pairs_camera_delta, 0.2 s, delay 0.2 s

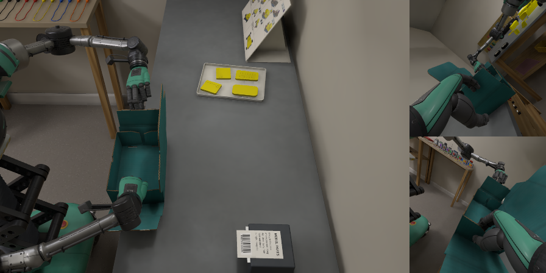R -224 182 1101, -14 48 87, 1 -87 49, 0, tips 15 44 123, 23 57 125, 7 55 126, -9 31 78, -19 32 68. L -219 -93 1259, 17 95 27, 5 -28 96, 63, tips 15 -8 124, 23 -85 125, 7 -86 125, -10 -40 66, -21 -39 59. Base. Camera 973, -1 -68 -73

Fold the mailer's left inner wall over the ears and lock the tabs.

R: position x=+0 y=+9 z=+9 rotation rx=-0.6 ry=-1.4 rz=+1.1 grip=+1 thumb thumb_x=+4 thumb_y=+27 thumb_z=-14 index index_x=-3 index_y=-14 index_z=-5 middle middle_x=-1 middle_y=-13 middle_z=-6 ring ring_x=+1 ring_y=+1 ring_z=+3 little little_x=+0 little_y=+0 little_z=+0 | L: position x=+4 y=+12 z=-14 rotation rx=+1.1 ry=+1.0 rz=+0.3 grip=-1 thumb thumb_x=+0 thumb_y=+0 thumb_z=+0 index index_x=+0 index_y=+0 index_z=+0 middle middle_x=+0 middle_y=+1 middle_z=+1 ring ring_x=+0 ring_y=+0 ring_z=+0 little little_x=+0 little_y=+0 little_z=+0
